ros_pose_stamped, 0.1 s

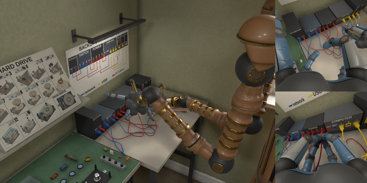R 728 -96 103, 95 17 -27, -17 -45 -88, 0, tips 0 -8 179, 10 0 179, 0 11 180, -10 0 180. L 664 142 223, 65 -38 -66, 7 -83 55, 25, tips 0 22 163, 145 0 158, 0 -22 163, -145 0 159. Base. Camera -12 1165 1011, 45 -74 -49, -85 -52 0
right_pose: {position: {x: 0.7283, y: -0.0960, z: 0.1026}, orientation: {x: -0.705, y: 0.373, z: -0.477, w: 0.370}}
right_gripper: {position: 0.0001}
right_thumb: {thumb_x: 0.0000, thumb_y: -0.0084, thumb_z: 0.1794}
right_index: {index_x: 0.0101, index_y: 0.0001, index_z: 0.1792}
right_middle: {middle_x: 0.0001, middle_y: 0.0113, middle_z: 0.1803}
right_ring: {ring_x: -0.0097, ring_y: -0.0004, ring_z: 0.1799}
left_pose: {position: {x: 0.6639, y: 0.1424, z: 0.2232}, orientation: {x: 0.901, y: 0.133, z: 0.322, w: 0.258}}
left_gripper: {position: 0.0251}
left_thumb: {thumb_x: 0.0000, thumb_y: 0.0223, thumb_z: 0.1627}
left_index: {index_x: 0.1455, index_y: 0.0000, index_z: 0.1581}
left_middle: {middle_x: 0.0002, middle_y: -0.0224, middle_z: 0.1626}
left_ring: {ring_x: -0.1449, ring_y: -0.0001, ring_z: 0.1586}
base: {forward: 0.0000, left: 0.0000, turn_left: 0.000}

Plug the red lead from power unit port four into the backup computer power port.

right_pose: {position: {x: 0.7491, y: -0.1096, z: 0.0794}, orientation: {x: -0.715, y: 0.328, z: -0.547, w: 0.287}}
right_gripper: {position: 0.0000}
right_thumb: {thumb_x: 0.0000, thumb_y: 0.0113, thumb_z: 0.1672}
right_index: {index_x: -0.0178, index_y: 0.0000, index_z: 0.1603}
right_middle: {middle_x: 0.0002, middle_y: -0.0188, middle_z: 0.1602}
right_ring: {ring_x: 0.0192, ring_y: -0.0003, ring_z: 0.1599}
left_pose: {position: {x: 0.6649, y: 0.1446, z: 0.2236}, orientation: {x: 0.904, y: 0.129, z: 0.326, w: 0.244}}
left_gripper: {position: 0.0254}
left_index: {index_x: 0.1453, index_y: 0.0000, index_z: 0.1584}
left_middle: {middle_x: 0.0002, middle_y: -0.0229, middle_z: 0.1631}
left_ring: {ring_x: -0.1471, ring_y: -0.0003, ring_z: 0.1565}
base: {forward: 0.0001, left: 0.0000, turn_left: 0.000}
